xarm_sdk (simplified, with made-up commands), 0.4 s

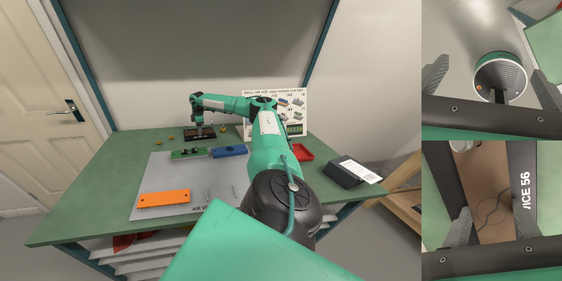R 566 -686 31, -1 0 -100, -70 72 0, 53. L 670 208 326, 0 0 -100, 0 -100 0, 110. Base. Head -58 36. Camera 102 -76 509, 43 -69 -59, -85 -53 0
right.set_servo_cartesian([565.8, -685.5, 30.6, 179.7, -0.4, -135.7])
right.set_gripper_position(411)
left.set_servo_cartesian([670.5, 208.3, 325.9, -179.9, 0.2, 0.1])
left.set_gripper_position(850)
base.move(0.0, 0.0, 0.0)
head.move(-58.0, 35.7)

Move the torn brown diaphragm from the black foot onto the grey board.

right.set_servo_cartesian([566.0, -685.1, 53.2, 180.1, -0.5, -135.7])
right.set_gripper_position(334)
left.set_servo_cartesian([670.4, 208.3, 326.0, -180.0, 0.1, 0.1])
